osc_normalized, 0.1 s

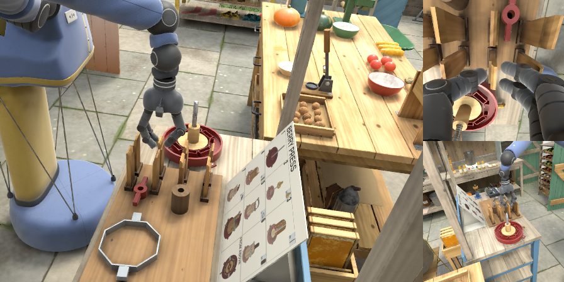R 590 -574 1002, -2 0 -100, -100 4 2, 20, tips 0 -22 177, 15 20 178, -15 20 178. Base. Camera 729 -1518 1689, 1 82 -58, 99 6 10

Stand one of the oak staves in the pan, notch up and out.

[0.000, 0.000, 0.000, 0.000, 0.000, 0.000, 0.76, 0.000, 0.016, 0.003, 0.000, -0.014, 0.000, 0.000, -0.010, 0.000, 0.000, 0.000, 0.000]
